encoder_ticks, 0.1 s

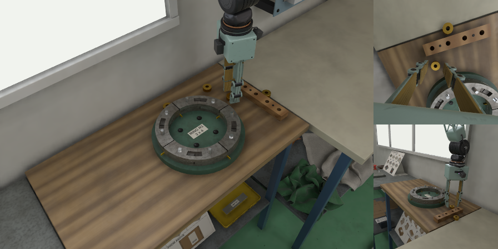R joints 96 47 106 0 28 -70, -54 -754 857, 0 0 -100, 45 89 0, 52. Torso joints 150. Base. Camera 554 -224 1585, -41 -53 -74, -76 65 -5
3144,2578,3253,2048,2363,1254,52,150,0,0,2048

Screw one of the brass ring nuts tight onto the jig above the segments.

3145,2584,3256,2048,2352,1254,52,150,0,0,2048
